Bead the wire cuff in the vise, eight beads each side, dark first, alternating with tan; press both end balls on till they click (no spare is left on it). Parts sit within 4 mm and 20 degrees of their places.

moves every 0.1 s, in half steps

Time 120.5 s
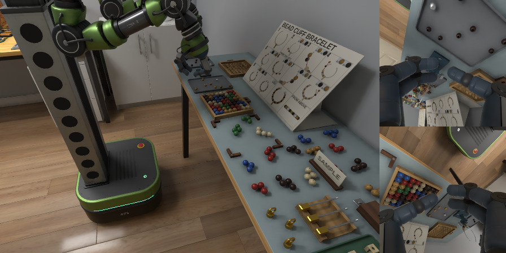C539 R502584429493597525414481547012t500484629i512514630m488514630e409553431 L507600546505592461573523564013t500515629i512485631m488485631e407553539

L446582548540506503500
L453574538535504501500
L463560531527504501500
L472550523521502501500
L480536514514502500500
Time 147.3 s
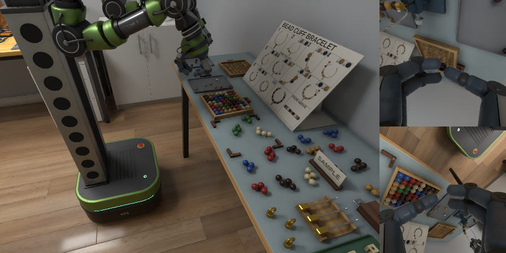C539 R502584429493597525414481547012t500484629i512514630m488514630e409553431 L526596542553576462495548588003t500510629i512489631m488492630e411552538

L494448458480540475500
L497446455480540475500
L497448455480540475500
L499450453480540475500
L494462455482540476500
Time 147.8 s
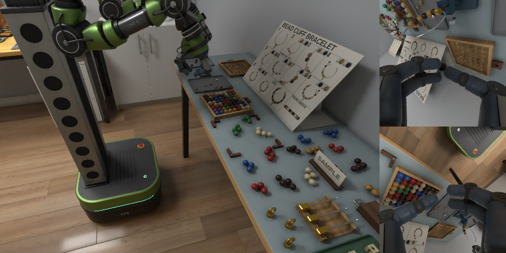C539 R502584429493597525414481547012t500484629i512514630m488514630e409553431 L525585532551560438527557578003t500510629i512489631m488492630e408553539

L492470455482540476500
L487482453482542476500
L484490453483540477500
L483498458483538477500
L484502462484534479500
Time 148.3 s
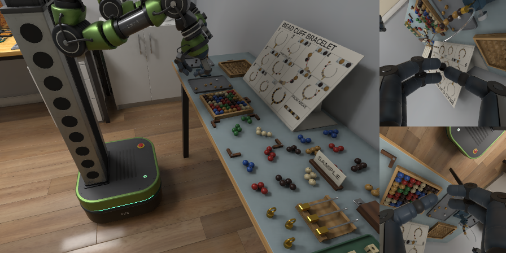C539 R502584429493597525414481547012t500484629i512514630m488514630e409553431 L523581523539544419556558559003t500510629i512489631m488492630e407553539

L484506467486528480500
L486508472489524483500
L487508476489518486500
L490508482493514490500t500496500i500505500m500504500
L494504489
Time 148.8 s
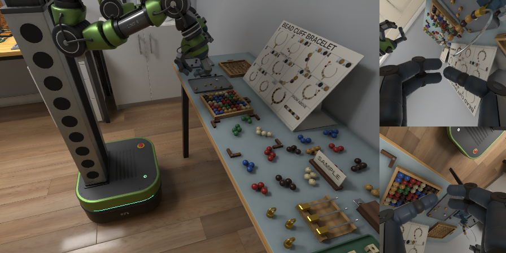C539 R502584429493597525414481547012t500484629i512514630m488514630e409553431 L520583517529533410571555543000t500509629i512491630m488493630e407553539

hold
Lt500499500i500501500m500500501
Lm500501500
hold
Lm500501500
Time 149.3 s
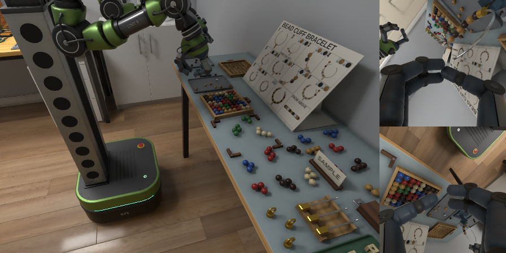C539 R502584429493597525414481547012t500484629i512514630m488514630e409553431 L520583516528532410572555542000t500506629i512494630m488495631e408553539

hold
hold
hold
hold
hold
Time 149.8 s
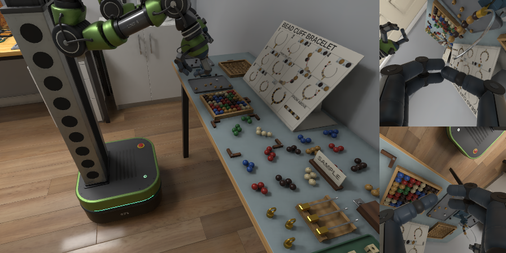C539 R502584429493597525414481547012t500484629i512514630m488514630e409553431 L520583516528532410572555542000t500506629i512494631m488495631e408553539

L503500500503500500500i500499500m500499500
L506500500506500500500t500504500i500496500m500495500
L517502500511502503500t500508500i500493500m500492500
L525502500517502503500t500509500i500493500m500492500
L538504499524504504500m500494500
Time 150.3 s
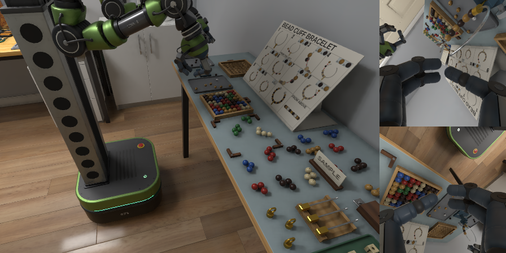C539 R502584429493597525414481547012t500484629i512514630m488514630e409553431 L523584516527537411572553544007t500513629i512489630m488489631e410552540

L548508497533504504500i500497500
L557512494540506506500
L559520492544506507500
L558530487548506508500
L554538483548506508500
